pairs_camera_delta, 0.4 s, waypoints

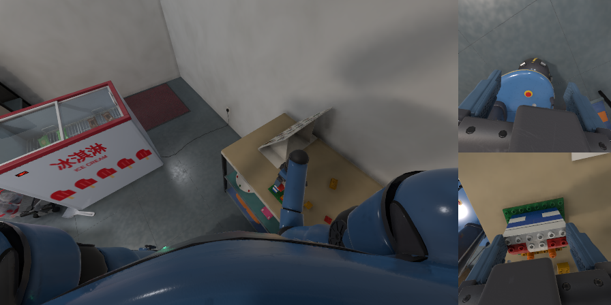R 296 147 835, 0 55 83, 81 -49 32, 88. L -460 615 889, 0 55 84, 6 -84 54, 94. Base. Camera 1733, 0 -55 -84

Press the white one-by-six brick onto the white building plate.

R: position x=+1 y=+6 z=+9 rotation rx=+0.3 ry=+0.0 rz=+0.2 grip=-11 | L: position x=+1 y=-1 z=+0 rotation rx=-0.2 ry=+0.2 rz=-0.1 | base forward=+0 left=+0 turn_left=+0.0
